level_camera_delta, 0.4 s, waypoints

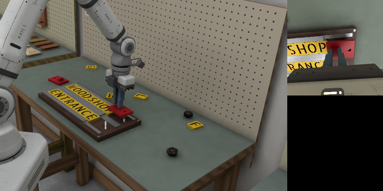R -62 576 1113, -5 100 -4, 68 0 -74, 13. Base. Camera 651, 2 43 90, 100 -6 0

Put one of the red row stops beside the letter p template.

R500521500500500500495 B500500500
